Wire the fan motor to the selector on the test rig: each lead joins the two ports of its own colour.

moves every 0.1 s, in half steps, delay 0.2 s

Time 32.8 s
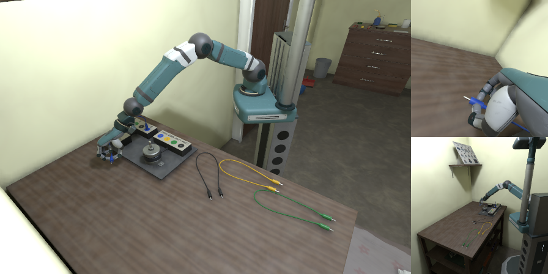C537 R400658422501596473403494475001t518533607i519555609m507544564e492564488

R545440534528462531500
R546440536528464531500
R546442536528464531500
R548450539529466533500
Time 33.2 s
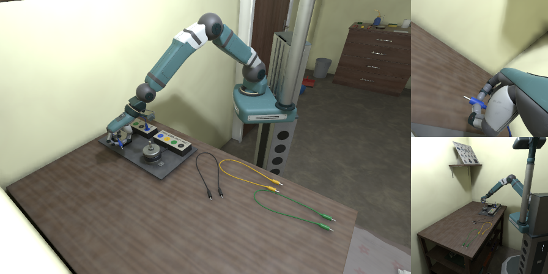C537 R409645430484598489417481447002t518533607i519555609m507545563e502548494

R548466544531466532500
R548486548532468534500
R548508554532470534500
R549524561532472534500
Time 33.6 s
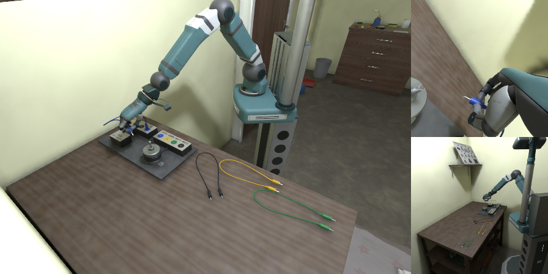C537 R419633440459591504442477422002t518533607i519555609m507545563e513537501

R551534564533472535500
R550540562532476534500
R545546556526482527500
R536548547519488517500
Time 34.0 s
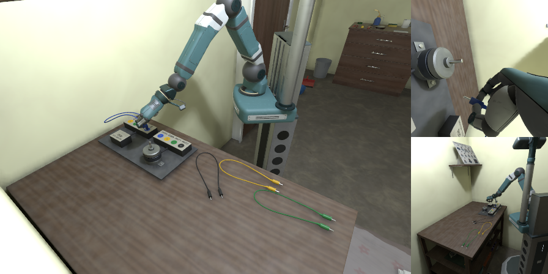C537 R429636452436576512465485408002t518533607i519555609m507545563e519532505

R525546533511494508500
R517538521
R511526513500500500500
R505514506
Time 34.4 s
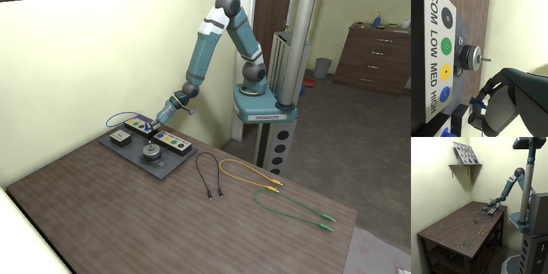C537 R436645461424564515476494403002t518533607i519555609m507545563e517533505

R502506504500500500500
hold
hold
hold
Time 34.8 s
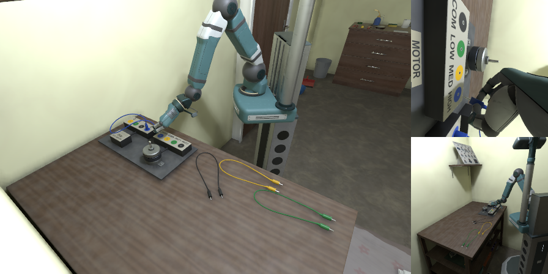C537 R438649463424563515476494403002t518533607i519555609m507545563e515535504

hold
hold
hold
hold
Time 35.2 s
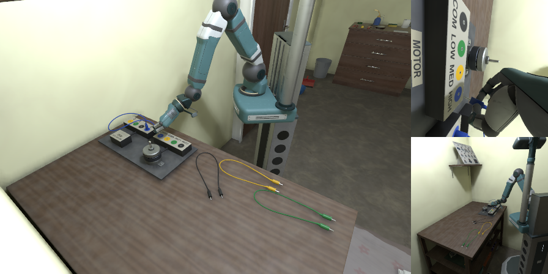C537 R438649463424563516476495403002t518533607i519555609m507545563e515535504

hold
hold
R501504502496502497500
R503508501495504494500
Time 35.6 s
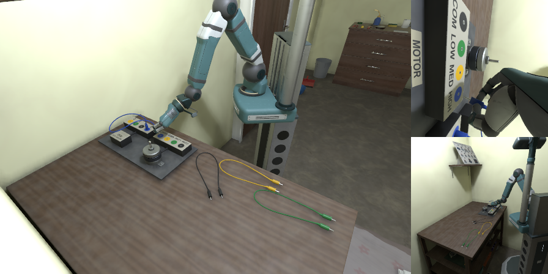C537 R438649463424563516476495403002t518533607i519555609m507545563e515535504

R501510502495506494500
R501510502496504495500
R497510499
R495510498499502498500
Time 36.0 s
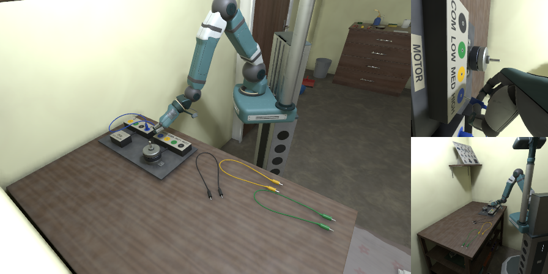C537 R438650463427566516473493404002t518533607i519555609m507545563e514535504

R495508498
R500506500500500500500
hold
Rt499503497
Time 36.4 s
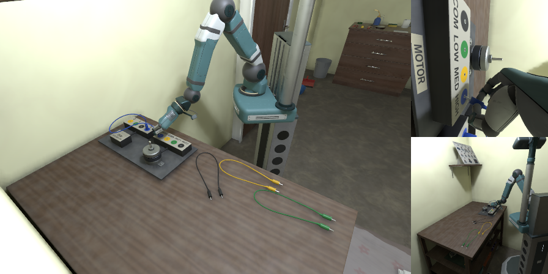C537 R437653463428568516472492404002t518533607i519555609m507545563e513536503

hold
hold
R504500498501498502500
R508500498502496504500i502490494
R513500498501496506500
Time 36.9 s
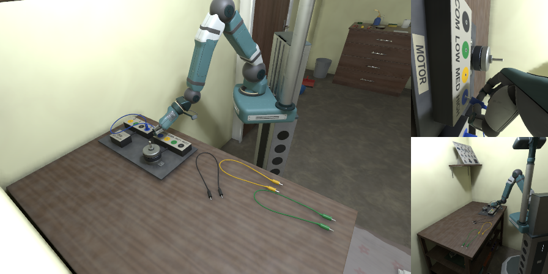C537 R437653463428567516472492404002t518533607i519555609m507545563e513537503

R516502497501496506500
R515504499502496504500
R512502501
R508502503503498501500
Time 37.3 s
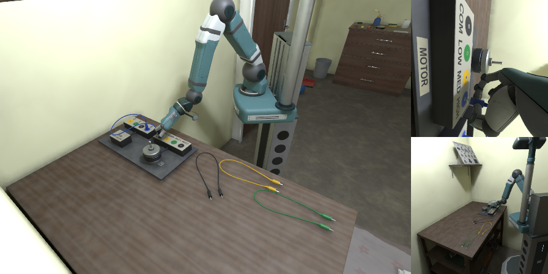C537 R439653462425565514474492404002t517533607i526555610m507545563e513537502

Rt502503498i494490492
hold
hold
Rt504503498i494489492
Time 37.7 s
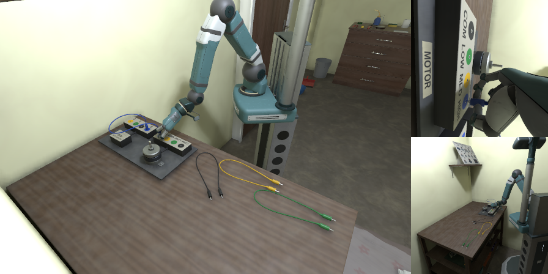C537 R440653462424563513476492403001t516533607i527555610m507545563e513537502

hold
R502500504500500500500
R500500500i502490494
R499504503
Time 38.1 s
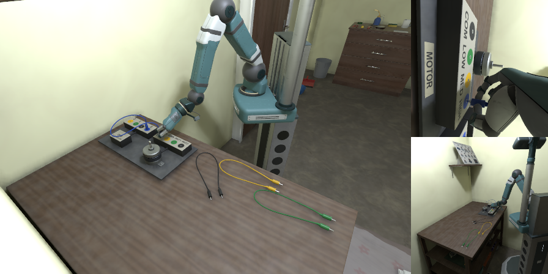C537 R441653462424564514476492403002t517533607i519555609m507545563e513537502

R499506503
R500508504i498489492
hold
hold
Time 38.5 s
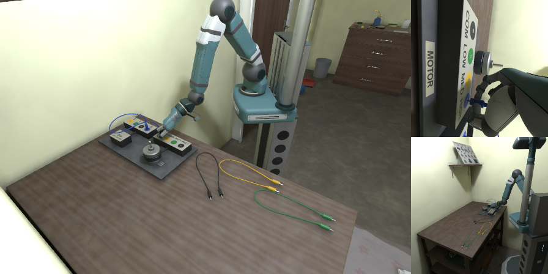C537 R440653462424563514476492403002t519533607i524555610m507545563e512537501

hold
hold
hold
R501502502t501503498i493492494
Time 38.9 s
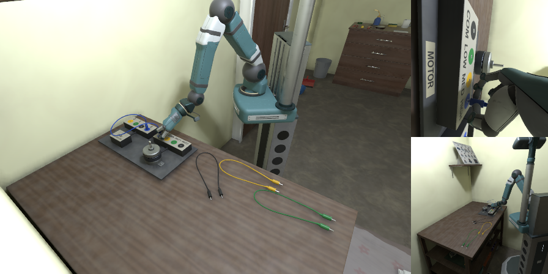C537 R440653462424563514476492403002t519533607i527555609m507545563e512537501

R498500501t501501499i496497498
R498498501t500498500i501501500
Rt500496501i506503500
R500500500510494506500t499494501i504505500m500500501
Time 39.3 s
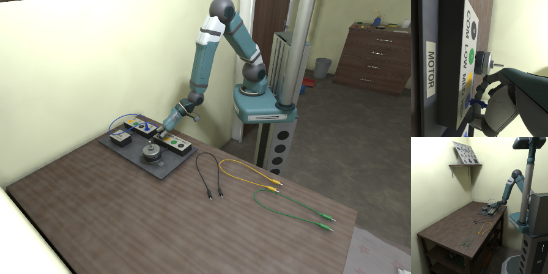C537 R440654462424563514476492403002t519533607i523555609m507545563e512537501

R500500500520488513500t498492501i500512500m500499505
R503500501516490510500t499498499i495509500m500500506
Rt499501498i493506499m500500506
Ri493501499m500500506
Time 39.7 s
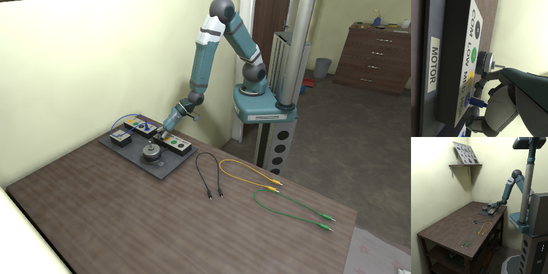C537 R440653462421559514481497402011t519527608i528561609m507544564e512537501

R500500500500500500500i495500499m500499505
hold
Ri498499500
hold
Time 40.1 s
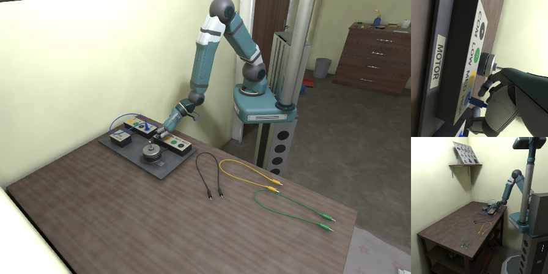C537 R440653463419557514482500402013t518528606i520567608m507544572e512537501

Rm500500501
hold
R498500501t500505500i500495499
R496498502
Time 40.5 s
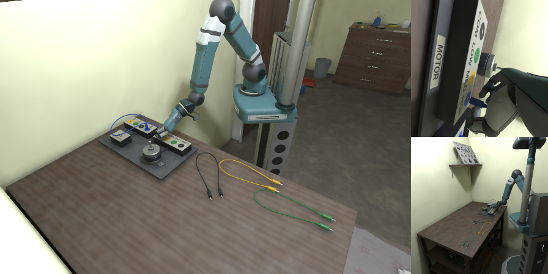C537 R440653462419557514483500402012t518528606i518566608m507543574e512537501

Ri501495500
Ri501495500
Rt500498500i501495500
Rt499496500i500495500
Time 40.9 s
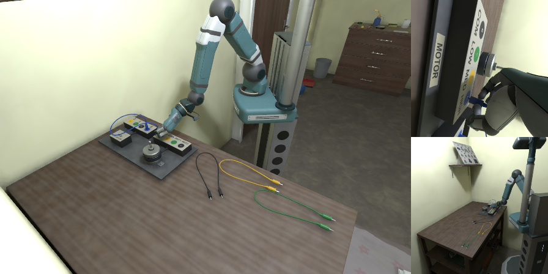C537 R440653463419557515482500402005t518532606i518561607m507543574e512537501

Rt500497500i500498500
Rt500502499i500499499m500500499
Rt501506498i501497497m500500497
Rt501508497i501495496
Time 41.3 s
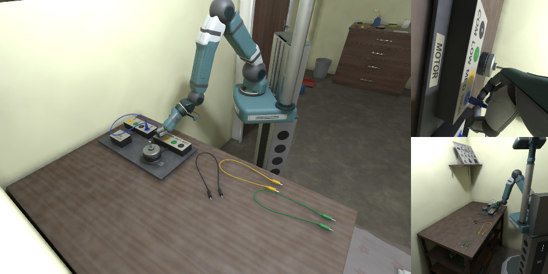C537 R440653463419557515482500402006t517529606i519557608m507543574e512537501

Ri501495497m500500497
Rt500506498i501494498m500500497
Rm500500497
Rt501510496i502490495m500500497
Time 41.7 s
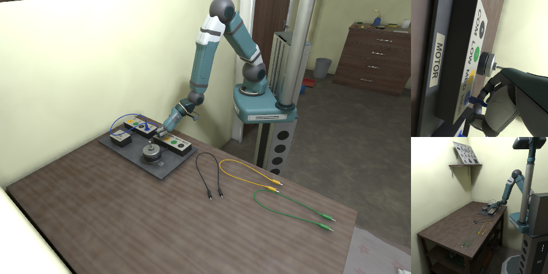C537 R440653463419557515482500402001t518534605i519556607m507543571e512537501

R501504502t502517491i503483489m500500497
R501508502499500503500t503521487i505479485m500500497
R501512502m500500497
R501514502t504522487i505478484m500500497
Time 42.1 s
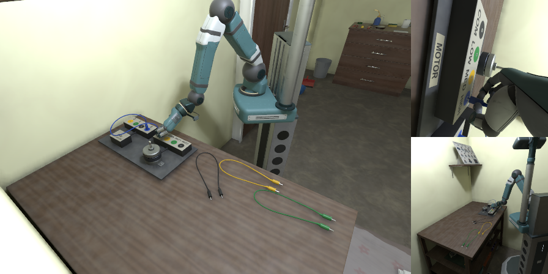C537 R440653463419557514482500402000t517535606i519557608m507544567e512537501

R501516502m500501498
R501518502t504521487m500501498
R499518503
R499518503
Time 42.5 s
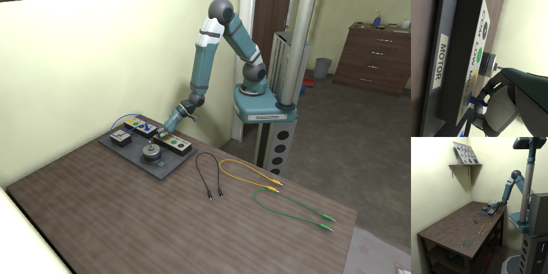C537 R440654463419556514482499402000t517535605i519556608m507544564e511539500

R500520504
R500522504
hold
hold
